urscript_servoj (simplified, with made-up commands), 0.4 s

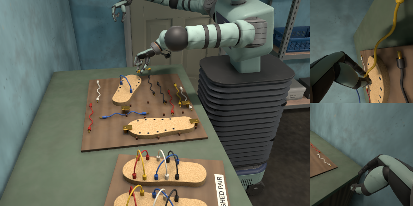R joints 63 73 -29 89 122 -64 27, 616 -262 224, 3 52 -85, 92 33 23, 16, tips 13 20 105, 13 59 105, 5 36 62. L joints 101 31 -93 109 75 -121 101, 537 44 71, 38 63 -68, -87 49 -3, 3, tips 14 -26 106, 14 -44 106, 6 -38 55. Torso joints 172. Base. Camera 593 1162 632, -10 -82 -56, -99 12 0
right: servoj([1.0972, 1.2793, -0.5019, 1.5465, 2.1371, -1.1216, 0.4635])
right: rq_move(206)
right: set_thumb([0.013, 0.020, 0.105])
right: set_index([0.013, 0.059, 0.105])
right: set_middle([0.005, 0.036, 0.062])
left: servoj([1.7667, 0.5445, -1.6317, 1.8990, 1.3023, -2.1155, 1.7710])
left: rq_move(246)
left: set_thumb([0.014, -0.026, 0.106])
left: set_index([0.014, -0.044, 0.106])
left: set_middle([0.006, -0.038, 0.055])
set_torso([0.172])
set_base([0.000, 0.000, 0.0000])

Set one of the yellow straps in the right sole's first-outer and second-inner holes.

right: set_thumb([0.013, 0.020, 0.104])
right: set_middle([0.005, 0.037, 0.063])
left: servoj([1.7880, 0.5582, -1.5918, 1.8949, 1.3779, -2.1183, 1.7835])
left: rq_move(255)
left: set_thumb([0.014, -0.038, 0.102])
left: set_index([0.014, -0.038, 0.103])
set_base([0.000, 0.000, -0.0002])
